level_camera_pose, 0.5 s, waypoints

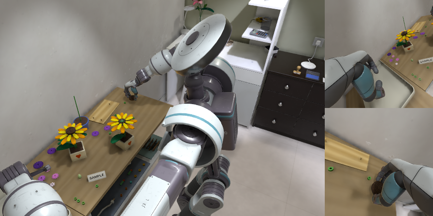R -236 1208 1576, 0 100 -1, -78 1 62, 48, tips 21 21 153, 33 89 155, 9 90 154. L -532 918 586, 0 100 0, 67 0 -74, 14, tips 24 -34 133, 26 -82 135, 9 -54 93. Base. Camera 1271, 0 64 77, 100 0 0
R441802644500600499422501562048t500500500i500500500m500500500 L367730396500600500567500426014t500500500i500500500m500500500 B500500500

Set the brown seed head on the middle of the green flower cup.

R441799644500600499423501564031t501511499i500495499m500495499 L367729396t499501500
